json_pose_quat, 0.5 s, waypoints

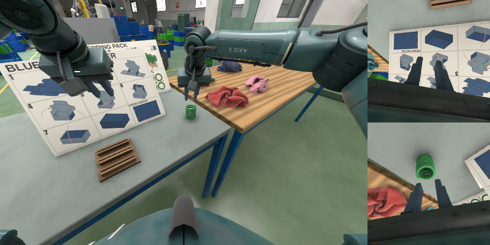R 569 -29 114, 32 5 -95, -11 99 1, 26. L 436 228 201, 49 11 -86, -22 98 0, 26. Base. Head 0 40. Camera 114 0 360, 76 0 -65, 0 -100 0
{"right": {"position": [0.569, -0.029, 0.114], "rotation": [0.164, -0.055, 0.985, 0.014], "gripper": 0.026}, "left": {"position": [0.436, 0.228, 0.201], "rotation": [0.261, -0.104, 0.959, 0.030], "gripper": 0.026}, "base": [0.000, 0.000, 0.000], "head": [0.000, 0.703]}

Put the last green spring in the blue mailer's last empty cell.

{"right": {"position": [0.584, -0.055, 0.112], "rotation": [0.141, -0.042, 0.989, 0.010]}, "left": {"position": [0.459, 0.307, 0.344], "rotation": [0.258, -0.120, 0.958, 0.038]}}
